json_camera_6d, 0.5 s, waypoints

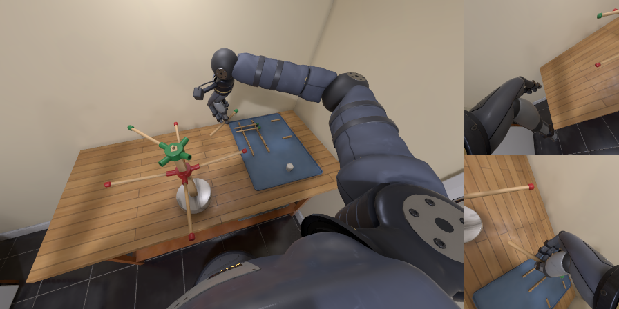R -30 -132 605, 35 67 66, -67 -31 68, 5, tips 14 36 125, 22 57 125, 4 57 123, -10 40 66, -22 39 60. L -519 131 243, 0 62 78, 42 71 -57, 96, tips 15 12 123, 21 -106 124, 4 -106 125, -13 -107 122, -28 -104 102. Base. Camera 666, 0 -62 -78
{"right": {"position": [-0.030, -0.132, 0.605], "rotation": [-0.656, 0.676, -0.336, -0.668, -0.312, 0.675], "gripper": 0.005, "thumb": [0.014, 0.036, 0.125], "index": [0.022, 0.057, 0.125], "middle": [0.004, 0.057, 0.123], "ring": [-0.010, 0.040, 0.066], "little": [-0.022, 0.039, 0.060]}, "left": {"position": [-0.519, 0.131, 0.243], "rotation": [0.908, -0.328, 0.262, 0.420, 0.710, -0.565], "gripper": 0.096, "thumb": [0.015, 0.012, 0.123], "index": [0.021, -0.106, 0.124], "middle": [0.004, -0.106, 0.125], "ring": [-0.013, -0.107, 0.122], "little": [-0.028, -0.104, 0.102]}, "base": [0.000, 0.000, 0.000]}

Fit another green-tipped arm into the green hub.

{"right": {"position": [-0.086, -0.135, 0.519], "rotation": [-0.514, 0.758, -0.401, -0.718, -0.124, 0.685], "gripper": 0.000, "thumb": [0.015, 0.047, 0.122], "index": [0.021, 0.052, 0.123], "middle": [0.004, 0.052, 0.121], "ring": [-0.010, 0.040, 0.066], "little": [-0.021, 0.039, 0.059]}, "left": {"position": [-0.519, 0.132, 0.243], "rotation": [0.908, -0.328, 0.261, 0.420, 0.710, -0.565], "gripper": 0.096, "thumb": [0.015, 0.012, 0.123], "index": [0.021, -0.106, 0.124], "middle": [0.004, -0.106, 0.125], "ring": [-0.013, -0.107, 0.122], "little": [-0.028, -0.104, 0.102]}, "base": [0.000, 0.000, 0.000]}
